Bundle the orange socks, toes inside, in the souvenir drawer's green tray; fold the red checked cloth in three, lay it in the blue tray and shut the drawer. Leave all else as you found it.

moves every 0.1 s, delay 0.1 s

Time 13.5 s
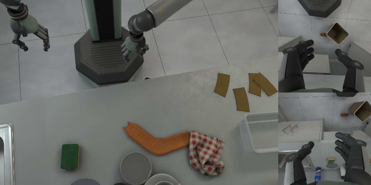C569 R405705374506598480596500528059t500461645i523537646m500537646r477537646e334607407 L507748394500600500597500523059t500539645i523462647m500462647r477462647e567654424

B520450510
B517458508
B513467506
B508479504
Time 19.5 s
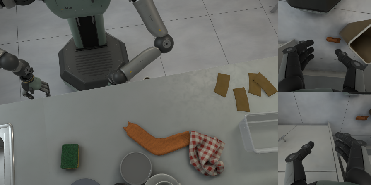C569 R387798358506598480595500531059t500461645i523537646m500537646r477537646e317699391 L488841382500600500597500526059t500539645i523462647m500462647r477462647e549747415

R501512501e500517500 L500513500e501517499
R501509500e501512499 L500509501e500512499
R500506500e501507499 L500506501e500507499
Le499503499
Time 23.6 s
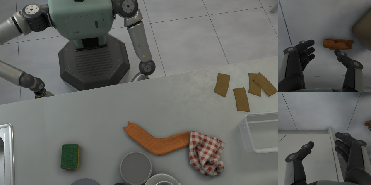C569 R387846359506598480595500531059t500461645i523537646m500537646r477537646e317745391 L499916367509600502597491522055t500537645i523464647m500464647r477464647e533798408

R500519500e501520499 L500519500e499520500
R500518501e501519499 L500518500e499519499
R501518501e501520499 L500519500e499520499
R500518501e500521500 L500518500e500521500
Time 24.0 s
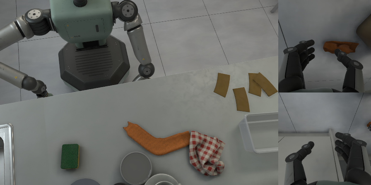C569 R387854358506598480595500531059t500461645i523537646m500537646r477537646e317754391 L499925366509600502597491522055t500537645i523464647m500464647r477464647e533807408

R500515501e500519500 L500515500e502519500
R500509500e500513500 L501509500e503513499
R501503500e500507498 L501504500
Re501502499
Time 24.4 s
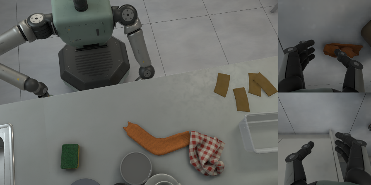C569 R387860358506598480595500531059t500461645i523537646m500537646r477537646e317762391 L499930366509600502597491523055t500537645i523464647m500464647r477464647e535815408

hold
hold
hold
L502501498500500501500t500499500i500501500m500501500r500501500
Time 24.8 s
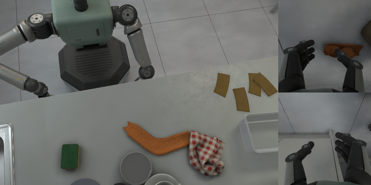C569 R387860358506598480595500531059t500461645i523537646m500537646r477537646e317762391 L499931366509600502597491523055t500537645i523464647m500464647r477464647e534814408

L506503495t500497500
L510506492500500501500t500492499i500504500m500504500r500504500
L513509490500500501500t500497500i500503500m500503500r500503500
L513512491i500501500m500501500r500501500
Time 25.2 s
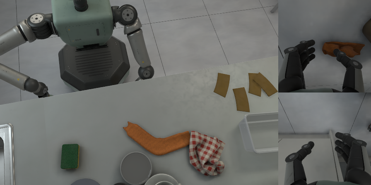C569 R387860358506598480595500531059t500461645i523537646m500537646r477537646e317762391 L502933363507600502597492522048t500532645i523467647m500467647r477467647e533815407

L510513493499500501500t500495499i500503499m500503499r500503499
L506514495t500499500i500502500m500502500r500502500
L504514498i500501500m500501500r500501500
L501512499t500496500i500502500m500502500r500502500
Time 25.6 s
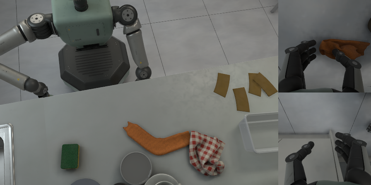C569 R387860358506598480595500531059t500461645i523537646m500537646r477537646e317762391 L506940361506600502597493523045t500531645i523468646m500468646r477468646e528817407

L501508499t500499500i500501500m500501500r500501500
Lt500498500i500504500m500504500r500504500
L501501501t500498500i500501500m500501500r500501500
L502500501t500493499i500503500m500503500r500503500
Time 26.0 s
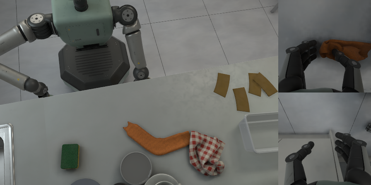C569 R387860358506598480595500531059t500461645i523537646m500537646r477537646e317762391 L506942360506600502597493523040t500529645i523471646m500471646r477471646e526818407

L502500501t500498500
L502499501t500496500i500505500m500505500r500505500
L502499501t500496500i500505500m500505500r500505500
L502499501i500505500m500505500r500505500
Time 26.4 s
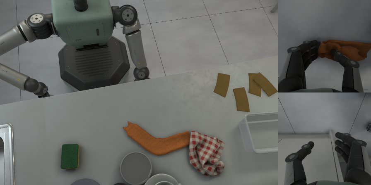C569 R387860358506598480595500531059t500461645i523537646m500537646r477537646e317762391 L507942361507600502597493523032t500524644i523475646m500475646r477475646e527818408

L502499501t500496500i500505500m500505500r500505500
Li500505500m500505500r500505500
L502500500t500497500i500505500m500505500r500505500
L502500501t500496500i500505500m500505500r500505500
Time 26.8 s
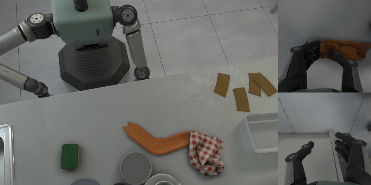C569 R387860358506598480595500531059t500461645i523537646m500537646r477537646e317762391 L507942361506600502597493523023t500521644i523480646m500480646r477480646e527818408

L502500501i500505500m500505500r500505500
Lt500497501
Lt500496499i500502499m500502499r500502499
Lt500491496i500505498m500505498r500505498
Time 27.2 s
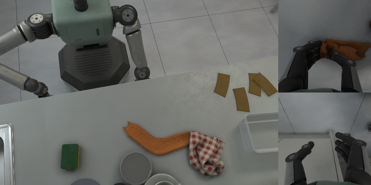C569 R387860358506598480595500531059t500461645i523537646m500537646r477537646e317762391 L508942361507600502597493523014t500517645i523485646m500485646r477485646e528818408

Lt500487495i500507498m500507498r500507498
L500498501
L500494500
L499488500t500495498i500503499m500504499r500503499
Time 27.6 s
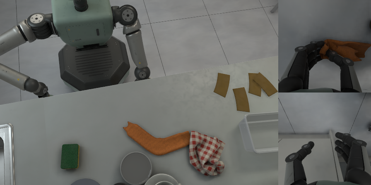C569 R387860358506598480595500531059t500461645i523537646m500537646r477537646e317762391 L508941361506600502597493522001t500508641i523492644m500489645r477491644e529818408

L498480500m500505499
L497473500t500495499i500502500r500502500
L496466502r500502500
L493461505i500502500m500506498
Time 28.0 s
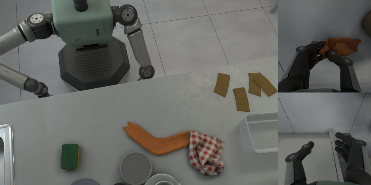C569 R387860358506598480595500531059t500461645i523537646m500537646r477537646e317762391 L507930362507600501597493522000t500507641i523493644m500489646r477493644e537813408

L492457506501499501500t500494498i500502500m500507498r500503500
L491456508i500502500e520481500
L491455509500500501500i500502500m500508498e519481500
L490455510t500493497m500509497r500502499e516482500
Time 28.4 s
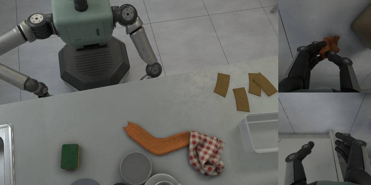C569 R387860358506598480595500531059t500461645i523537646m500537646r477537646e317762391 L503911365505600501597494523000t500506642i523495644m500489647r477495645e546805409

L490452510500500502500i500502499r500502499e515477497
L489451510e513466491
L490451511e511458487
L489451511500500502500i500501500e508453486
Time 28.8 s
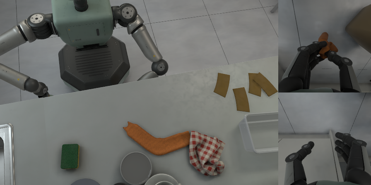C569 R387860358506598480595500531059t500461645i523537646m500537646r477537646e317762391 L499890369504600500597496523000t500506642i523497644m500489647r477496644e553791405

L490451512e506452488
L489450512501500502500e502447488
L489452511501500502500e499446490
L490454510e499452494
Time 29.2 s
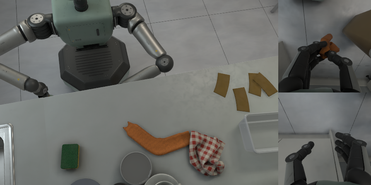C569 R387860358506598480595500531059t500461645i523537646m500537646r477537646e317762391 L494869375501600500597499523000t500506642i523497644m500489647r477496644e555769401

L492464509500500501500r500502500e499464498
L494476507e499471499
L497486503
Lm500510497
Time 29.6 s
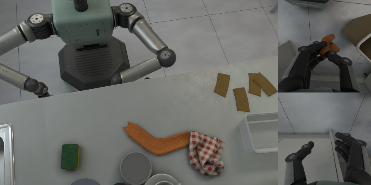C569 R387860358506598480595500531059t500461645i523537646m500537646r477537646e317762391 L492858378500600500597500523000t500506642i523497644m500489647r477497644e554756401

hold
Li500501500
Lt500492497
hold
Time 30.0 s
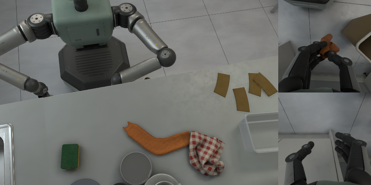C569 R387860358506598480595500531059t500461645i523537646m500537646r477537646e317762391 L492858377500600500597500523000t500506642i523498644m500489647r477497644e554756401

hold
L500500499i500501500m500511496r500502499
Lt500492496
hold
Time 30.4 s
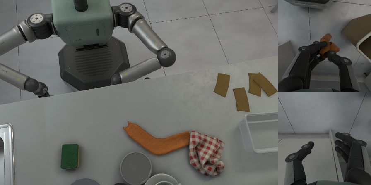C569 R387860358506598480595500531059t500461645i523537646m500537646r477537646e317762391 L492858377500600500597500523000t500506643i523498644m500488647r477497644e554756400

L500499501
hold
hold
hold
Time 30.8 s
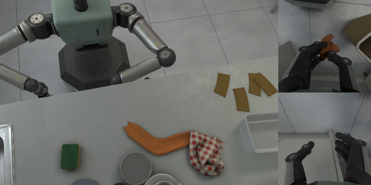C569 R387860358506598480595500531059t500461645i523537646m500537646r477537646e317762391 L492858377500600500597500523000t500506643i523498644m500488647r477498644e554756400

hold
hold
R500497501 L500497500
R500494501e501494499 L500494500e501495500
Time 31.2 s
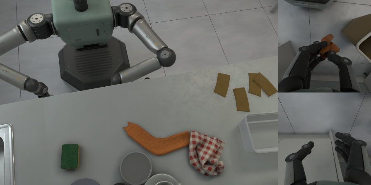C569 R387860359506598480595500531059t500461645i523537646m500537646r477537646e317762391 L491858377500600500597500523000t500506643i523498644m500488647r477498644e554756400

R500490500e501490499 L500490501e501490500
R500487500e501487499 L501488501e501487500
R500485501e501485499 L500485501e501486500
R500481500e501482499 L500482500e501484500
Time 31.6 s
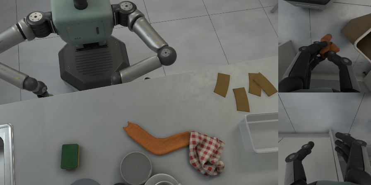C569 R387855359506598480595500531059t500461645i523537646m500537646r477537646e317756391 L492852377500600500597500523000t500506643i523498644m500488647r477498644e554751401

R500478500e500481500 L500479500e500480500
R500476501e500481500 L500477500e501478500
R500477501e500480499 L500477501e500480500
R501478500e501480499 L500478501e501480500
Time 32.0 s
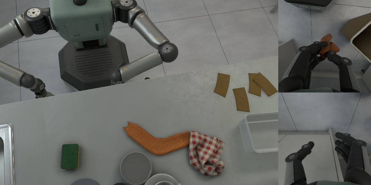C569 R387846358506598480595500531059t500461645i523537646m500537646r477537646e317750391 L491844377500600500597500523000t500506643i523498644m500488647r477498644e554744401

R501478500e501479499 L501479501e500479500
R500479501e501479499 L501479501e500480500
R500480501e501481499 L500480501e501482500
R500480501e501481499 L500481500e500481499
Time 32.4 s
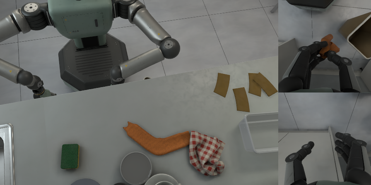C569 R387836358506598480595500531059t500461645i523537646m500537646r477537646e317739391 L492834377500600500597500523000t500506643i523498644m500488647r477498644e554733401

R500478501e501479499 L500479500e499480499
R501478500e501480499 L500478501e500480500
R501482500e501483499 L500482501e501482500
R500481500e501481499 L501481501e500481500
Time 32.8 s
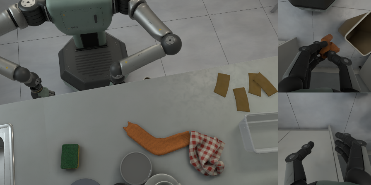C569 R387828358506598480595500531059t500461645i523537646m500537646r477537646e317731391 L492825377500600500597500523000t500506643i523498644m500488647r477498644e554724401

R500481501e501481499 L500481501e500481499
R500479501e501480499 L500480501e501481500
R500479501e501481499 L500480500e501482500
R501481501e501483499 L500481500e501483500
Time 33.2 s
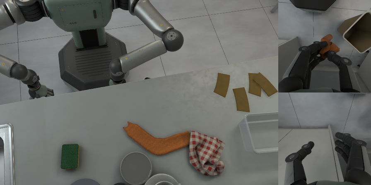C569 R387820358506598480595500531059t500461645i523537646m500537646r477537646e317724391 L492818377500600500597500523000t500506643i523498644m500488647r477498644e554718401

R501481501e501483499 L500481501e501482500
R500482500e501482499 L500482501e500482499
R500479501e501479499 L501480501e501480500
R500478501e501478499 L501479501e500479500
